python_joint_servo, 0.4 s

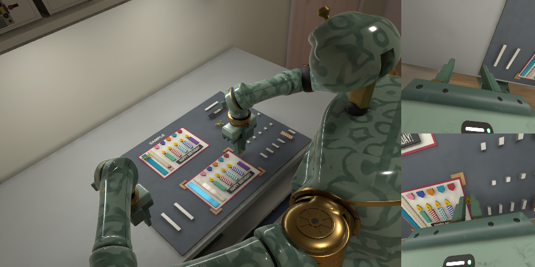R joints 62 40 -64 118 111 -129 131, 420 -166 41, 0 -1 -100, -27 -96 0, 13. L joints 96 53 -90 104 121 -106 69, 494 270 109, 0 0 -100, -26 -96 0, 60. Torso joints 285. Base. Camera 35 591 893, 43 -60 -67, -85 -51 -8
right.servo_j([1.086, 0.690, -1.113, 2.057, 1.945, -2.259, 2.284])
right.gripper.move(0.013)
left.servo_j([1.679, 0.932, -1.574, 1.818, 2.113, -1.853, 1.208])
left.gripper.move(0.060)
torso.move(0.285)
base.move(0.000, 0.000, 0.000)

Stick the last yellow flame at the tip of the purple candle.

right.servo_j([1.093, 0.595, -1.147, 2.001, 1.906, -2.259, 2.318])
right.gripper.move(0.012)
left.servo_j([1.680, 0.932, -1.573, 1.819, 2.114, -1.853, 1.208])
